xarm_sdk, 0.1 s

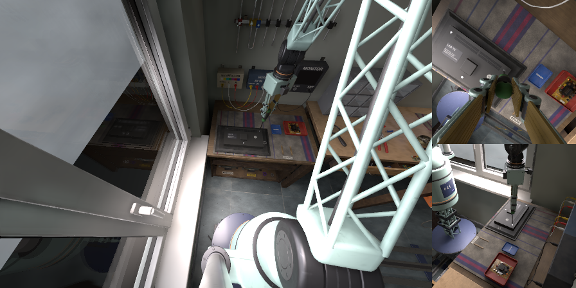R 715 -32 248, 0 0 -100, 48 -88 -1, 31. Camera 49 217 882, 54 5 -84, 9 -100 0
arm.set_servo_cartesian([715.2, -32.3, 248.1, -179.7, 0.1, 28.5])
arm.set_gripper_position(147)

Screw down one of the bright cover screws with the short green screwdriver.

arm.set_servo_cartesian([714.2, -32.4, 249.1, -180.0, -0.3, 49.0])
arm.set_gripper_position(0)
